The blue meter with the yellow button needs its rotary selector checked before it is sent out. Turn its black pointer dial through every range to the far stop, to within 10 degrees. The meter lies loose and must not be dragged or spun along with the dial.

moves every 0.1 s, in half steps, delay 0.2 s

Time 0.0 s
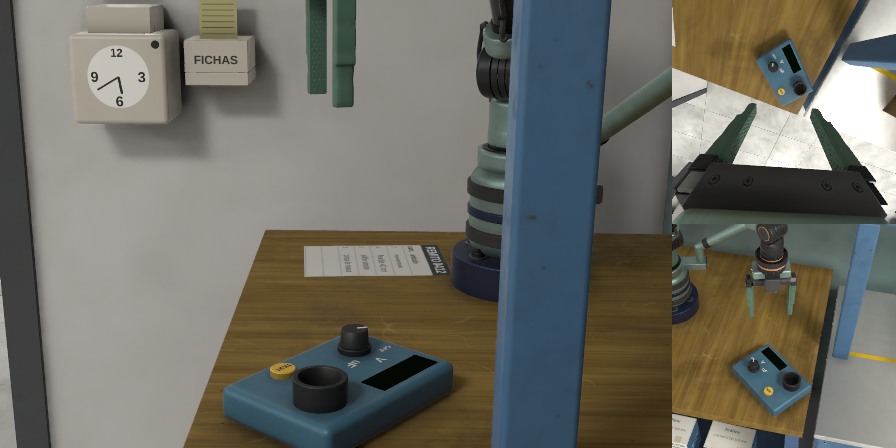C516 R498528471500600499527499404080

hold
R502510505
R506526513
R509546520
R511562528500502500500
R511576530
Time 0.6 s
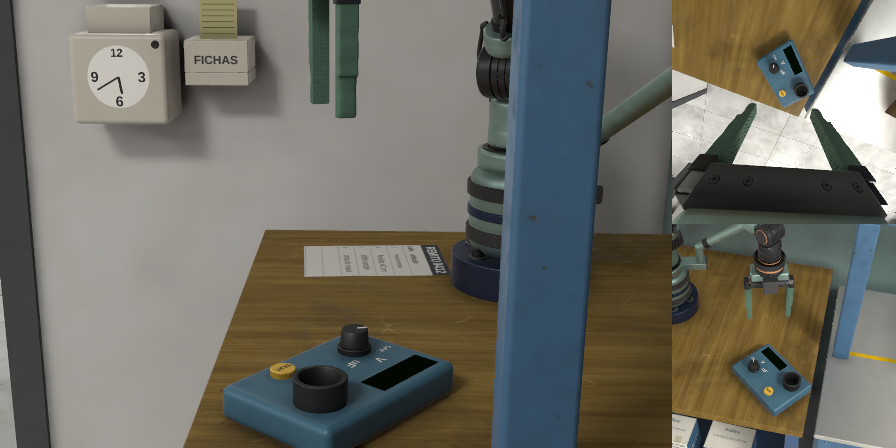C516 R499534473499600499527499404080

R513586529500502500500
R512590527
R511592524502502499500
R508592518
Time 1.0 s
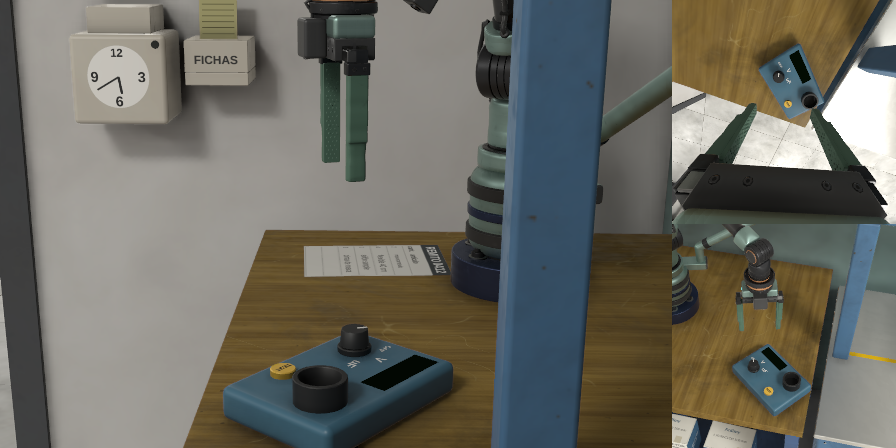C516 R501551479499600499526499403080

R507594515500502500500
R505588511500502500500
R503580507
R502564504500502500500
